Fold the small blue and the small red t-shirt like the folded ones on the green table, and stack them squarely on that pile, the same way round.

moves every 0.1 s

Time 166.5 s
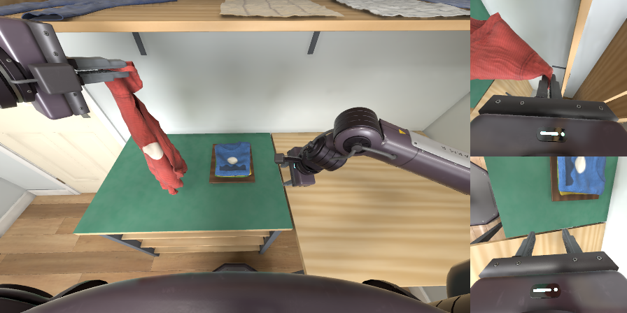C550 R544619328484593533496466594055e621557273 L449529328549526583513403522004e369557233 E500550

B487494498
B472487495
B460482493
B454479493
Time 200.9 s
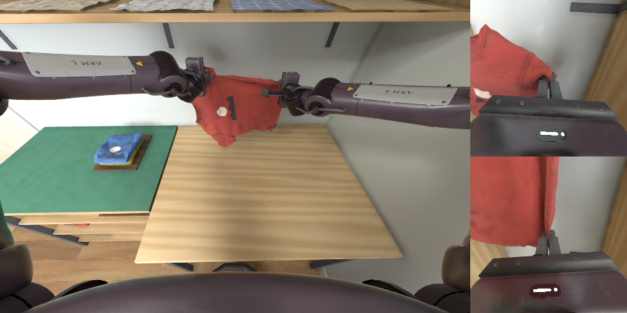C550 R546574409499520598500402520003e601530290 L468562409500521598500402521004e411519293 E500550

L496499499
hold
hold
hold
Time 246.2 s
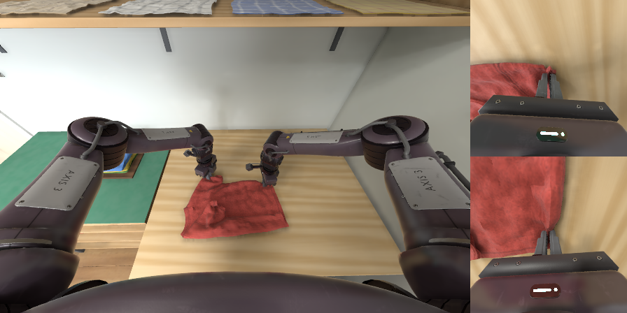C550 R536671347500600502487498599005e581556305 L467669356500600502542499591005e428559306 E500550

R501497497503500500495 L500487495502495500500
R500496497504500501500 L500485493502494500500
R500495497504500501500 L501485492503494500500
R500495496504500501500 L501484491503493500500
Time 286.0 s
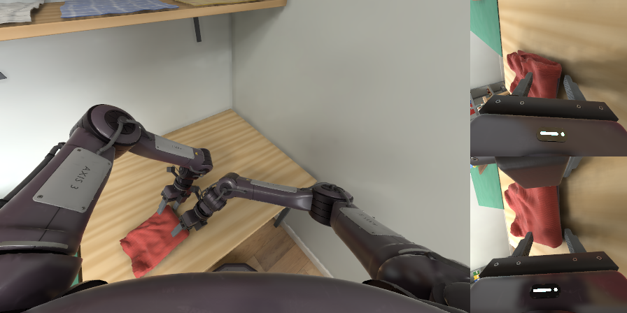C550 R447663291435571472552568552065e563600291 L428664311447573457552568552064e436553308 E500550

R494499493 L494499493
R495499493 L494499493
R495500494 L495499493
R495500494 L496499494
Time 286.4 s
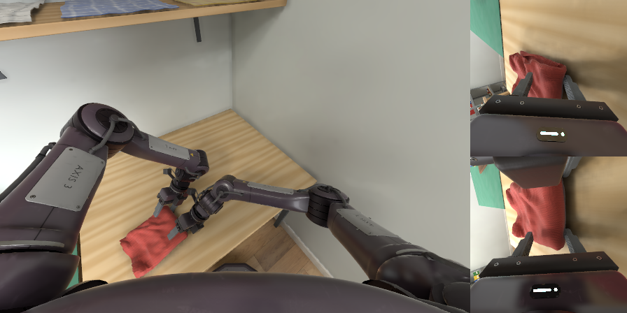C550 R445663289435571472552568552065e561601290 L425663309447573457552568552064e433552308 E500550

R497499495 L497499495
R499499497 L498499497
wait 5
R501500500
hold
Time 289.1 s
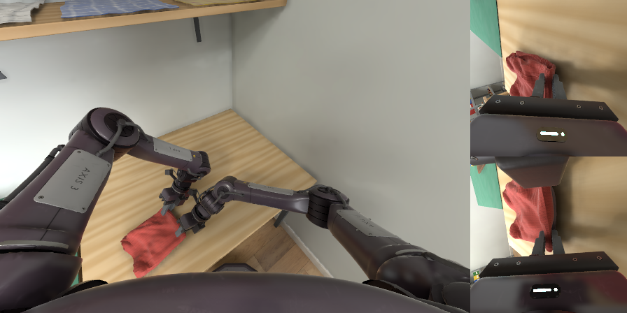C550 R446666290435571472552568551013e561601290 L426666310447573457552568551014e434554308 E500550

R502501501500500500494 L502501501501500500493
R502501501500500500494 L502501500501500500493
R502501500500500500494 L501500499500500500495
hold
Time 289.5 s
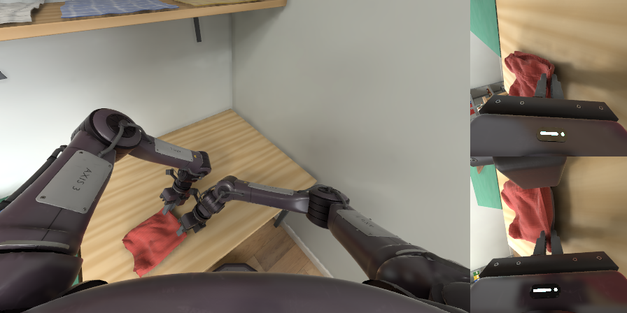C550 R446666291435570472552568551009e561601290 L426666310447573457552568552008e435555308 E500550

hold
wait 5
R500494498501500499500 L500494498501500499500
R499488497502500499500 L499488497
R498484496502500499500 L498485497502500498500
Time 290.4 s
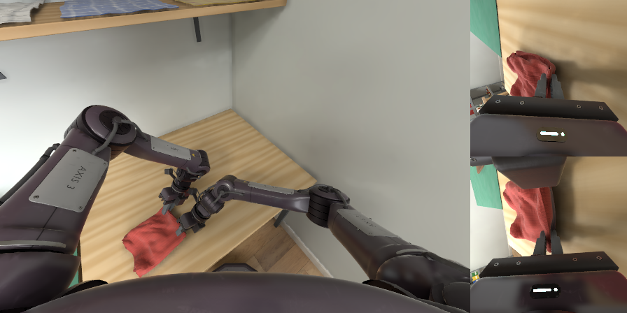C550 R446664290436571473552567552009e562601290 L426664310448574457552567552008e433552308 E500550

R498484496502500498500 L498484496502500498500
R498483497502500497500 L498482496502500498500
R498482496502500497500 L497481496502500498500
R497480496503500498500e495490508 L497481496503500498500
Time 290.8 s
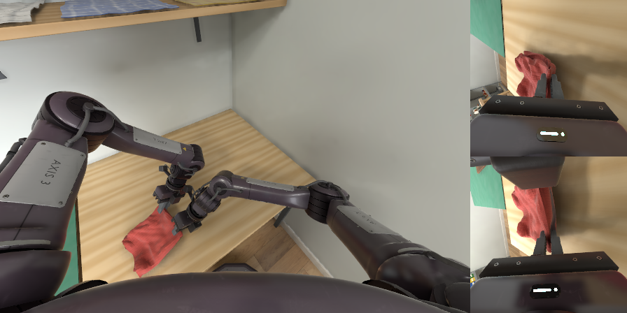C550 R445657289438575475555564554009e561598292 L425657309450577460555563554008e426545306 E500550

R497480495504500497500 L497480495503500497500
R497479495504499497500 L496478495503500497500
R496478494504499497500 L495477494504500497500
R495476494504500496500 L495476494504499496500
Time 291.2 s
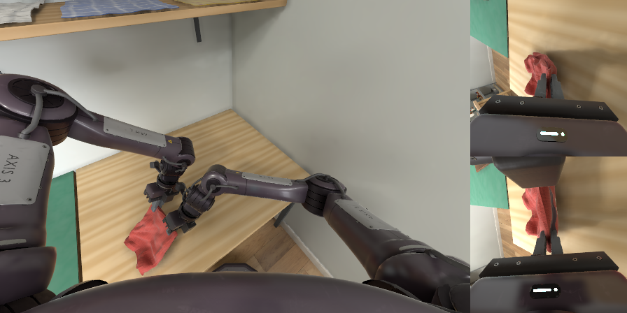C550 R443649288441578479557559558009e557594296 L423649307453581464557559557008e417536302 E500550

R495475493505500495500 L494476493504499495500
R495475494506500495500 L494475493505499495500
R496476495506499495500 L496475494505499495500
R499476497506499495500 L498475496505499495500e480482479
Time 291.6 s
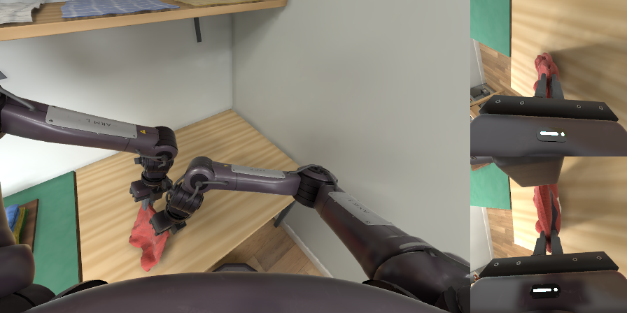C550 R441637285448584486561548563009e550588299 L421637305461587470561548562008e405527292 E500550

R501475498506499495500e484477509 L500476498506499495500e481483478
R502475499506499495500e484470511 L501476498506498495500
R502476499507498494500e484464512 L500475498506498494500
R502476499507497494500e483461510 L499475498506497493500
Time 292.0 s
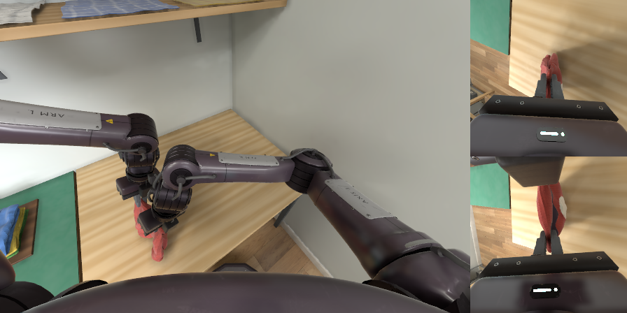C550 R441628285454588492563539567009e543575304 L420628304468592477563539567008e395520281 E500550

R502476499507497494500e484461507 L499476497506496493500
R502477500507497494500e486460505 L500478497506496494500
R503479500507496494500e486461502 L501479497506496494500
R505482501507495495500e489463500 L503481499506496494500
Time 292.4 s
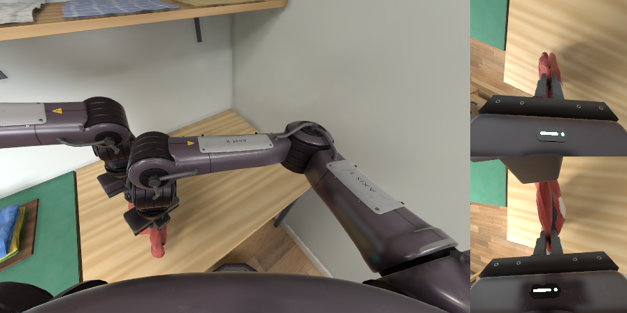C550 R441617286463593501562524574009e536558306 L420617303481597485562524574008e386520267 E500550

R507483503507495495500 L504483500506495494500
R511484507506495495500e499466499 L508484503506494494500
R516485511506494495500e506460499 L512485506506494494500
R522485515506494495500e511461498 L518486509505494494500
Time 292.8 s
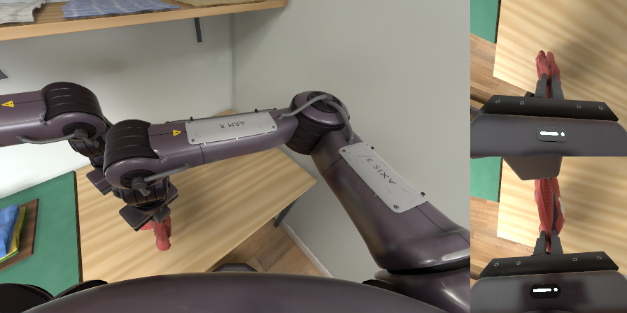C550 R446610289470595508557511581009e536542306 L423610305491599493557511581008e381522259 E500550

R525486517506493495500e516462497 L522486512505493494500
R528488520506493495500e519462495 L524487514505493494500
R529488521506493495500e521465494 L525488514505493494500
R529489520506492495500e521470493 L526490514506492494500
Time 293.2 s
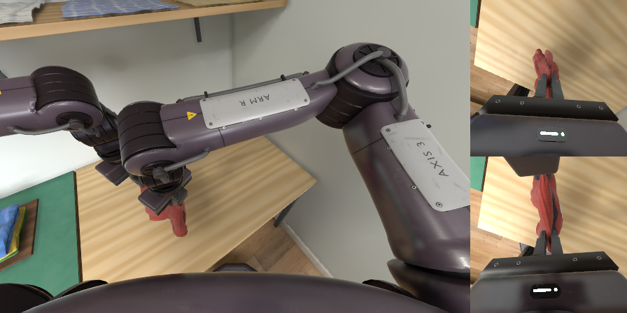C550 R456605297475596513550501586009e544525304 L431605311499600499550502586008e382520260 E500550

R529491520506492496500e522473492 L526491514506492494500
R528493519506493496500e521480493 L525492513506493495500
R527493518506494496500e519488496 L524493512505493495500
R526494517506494496500e518493497 L523494511505494495500
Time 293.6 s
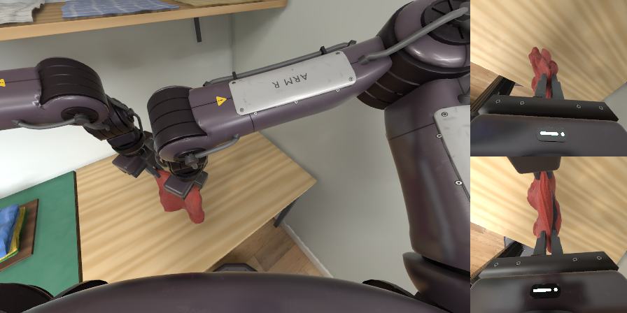C550 R467601306480596519540490591009e554516301 L442602317507599508540490591008e384518263 E500550

R525495517506494496500e518494497 L522494511506494495500
R524495516506493496500e518495497 L522495510506494496500
R525495515506494497500e519495497 L523495509506494496500
R525496514506494497500e520495496 L523495509506494496500
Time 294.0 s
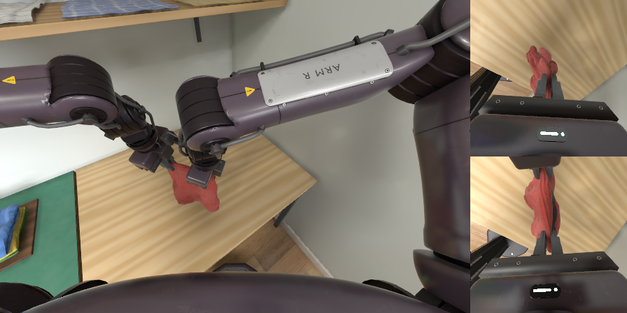C550 R480599315483595527529479593009e563514299 L453599323513598518529479593008e386517266 E500550

R525496514506494497500e520497496 L523495508506494496500
R525497514505495497500e520497495 L523496508505494496500
R524496514505495497500 L523496508505495497500
R523496513505495498500 L522497508505495497500
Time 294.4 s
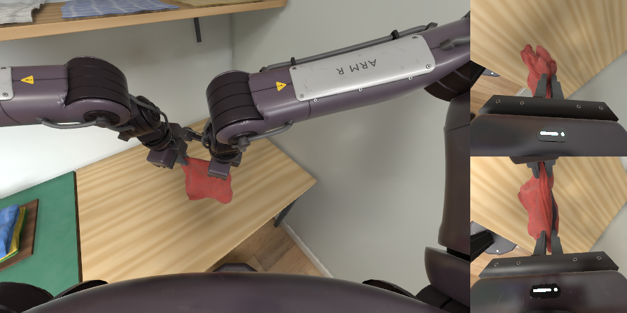C550 R488598321484593532521471594009e571512297 L461598327516595525520472594008e390515270 E500550

R523497512505495498500 L522497507505495497500
R523498512505495498500 L521497507505495497500
R522498512505495498500 L521497507505496498500
R521498511505496498500 L520498506504496498500e516493512
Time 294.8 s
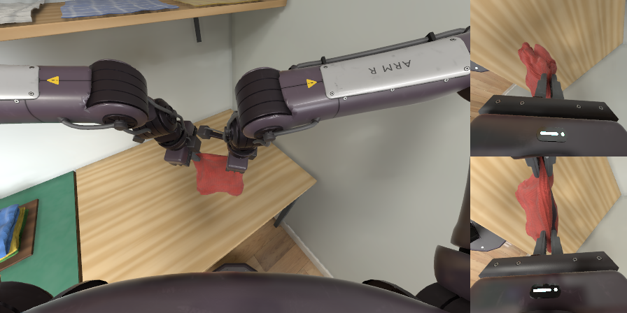C550 R499597328484591538511463592009e581513294 L471597331517592534512463592008e395513276 E500550

R521498510504496498500 L520498506504496498500
R519498510504496499500 L519497506505496498500
R518498510504496499500 L518498505504496498500
R518499509504496499500 L517499504503497498500
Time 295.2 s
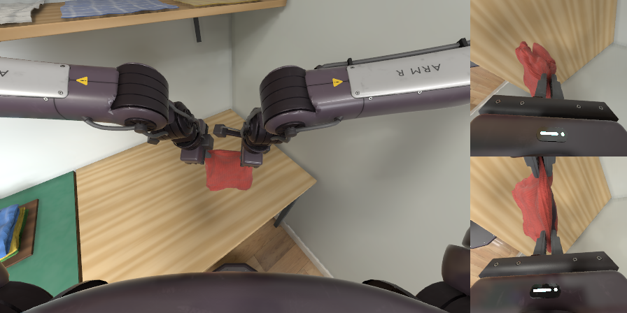C550 R507596333483589543505458590009e589514291 L479596334517590541505458591008e402511281 E500550

R516499508503497499500 L516499504504497499500
R515499507503497499500 L514499504504497499500
R513499506503497499500 L512499504503497499500
R508499503 L507499502
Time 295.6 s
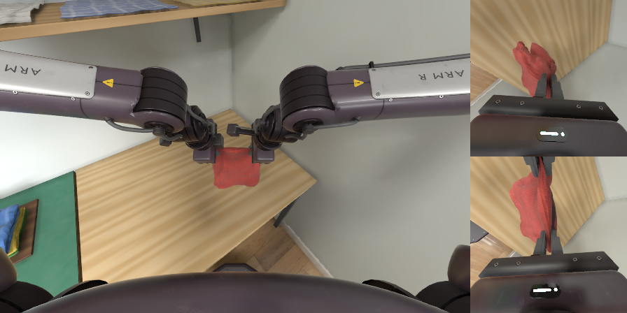C550 R514596336482587546500453589009e595516288 L486596336517587546500453589008e408510285 E500550

L502499499
hold
hold
hold
